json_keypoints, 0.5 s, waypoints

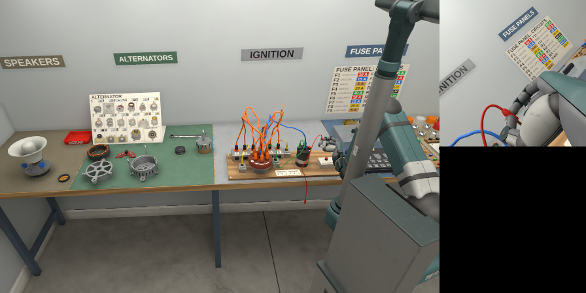R 167 598 1071, -40 92 -1, 91 40 9, 0, tips 17 36 106, 19 54 108, 7 45 63. Base. Camera -701 -343 1895, 28 76 -58, 93 -36 -2
{"arm": {"points": [214.9, 487.9, 1072.9, 158.1, 594.1, 1070.3, 176.4, 602.0, 1072.1], "thumb": [17.4, 36.1, 105.9], "index": [18.8, 54.4, 107.7], "middle": [6.7, 45.3, 62.6]}, "base": [0.0, 0.0, 0.000]}

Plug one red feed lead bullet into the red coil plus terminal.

{"arm": {"points": [217.4, 541.3, 1034.2, 158.6, 646.4, 1033.1, 176.7, 654.6, 1031.3], "thumb": [19.4, 51.9, 97.1], "index": [22.9, 37.4, 94.7], "middle": [6.7, 45.3, 62.7]}}
